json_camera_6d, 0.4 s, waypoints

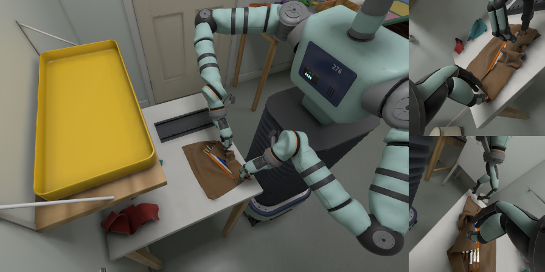R 78 28 793, 0 65 76, 34 72 -61, 18, tips 13 23 104, 18 55 105, 3 53 106. L 158 137 737, -4 55 83, 94 -27 23, 15, tips 12 -26 105, 18 -54 105, 3 -53 105. Base. Camera 709, 3 -59 -80
{"right": {"position": [0.078, 0.028, 0.793], "rotation": [0.942, -0.253, 0.221, 0.336, 0.717, -0.611], "gripper": 0.018, "thumb": [0.013, 0.023, 0.104], "index": [0.018, 0.055, 0.105], "middle": [0.003, 0.053, 0.106]}, "left": {"position": [0.158, 0.137, 0.737], "rotation": [-0.348, -0.788, 0.508, 0.936, -0.269, 0.226], "gripper": 0.015, "thumb": [0.012, -0.026, 0.105], "index": [0.018, -0.054, 0.105], "middle": [0.003, -0.053, 0.105]}, "base": [0.000, 0.000, 0.000]}

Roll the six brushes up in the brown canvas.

{"right": {"position": [0.062, 0.001, 0.812], "rotation": [0.991, -0.090, 0.099, 0.131, 0.788, -0.601], "gripper": 0.005, "thumb": [0.013, 0.029, 0.104], "index": [0.018, 0.047, 0.105], "middle": [0.003, 0.043, 0.105]}, "left": {"position": [0.161, 0.138, 0.738], "rotation": [-0.469, -0.724, 0.506, 0.883, -0.362, 0.300], "gripper": 0.016, "thumb": [0.012, -0.025, 0.105], "index": [0.018, -0.054, 0.105], "middle": [0.003, -0.054, 0.105]}, "base": [0.000, 0.000, 0.000]}
